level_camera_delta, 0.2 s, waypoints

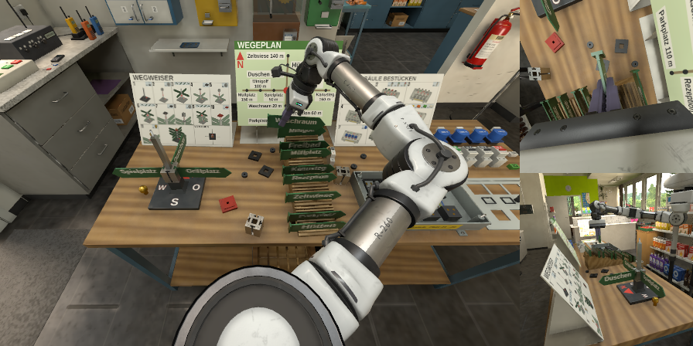R 75 406 570, -35 93 4, 8 -1 100, 3. Base. Camera 1463, 0 76 65, 100 0 0

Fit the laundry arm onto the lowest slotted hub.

R452486460500517503497 B500500500
